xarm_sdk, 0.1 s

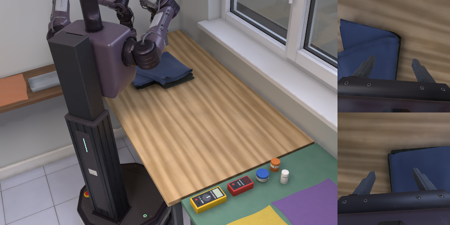R 620 16 155, 18 -2 -98, -53 -85 -8, 84. L 455 127 156, 1 0 -100, 53 85 1, 84. Base. Camera -1068 -974 1136, 68 40 -61, 45 -89 -8
right.set_servo_cartesian([620.2, 16.0, 154.8, -175.5, -9.2, -32.7])
right.set_gripper_position(649)
left.set_servo_cartesian([454.5, 127.2, 155.5, 179.6, 0.2, 148.2])
left.set_gripper_position(646)
base.move(0.0, 0.0, 0.0)

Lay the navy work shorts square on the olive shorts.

right.set_servo_cartesian([607.6, -2.7, 189.9, -176.7, -7.4, -32.6])
right.set_gripper_position(719)
left.set_servo_cartesian([440.5, 115.0, 190.0, 179.8, 0.3, 148.3])
left.set_gripper_position(716)
base.move(0.0, 0.1, 0.0)
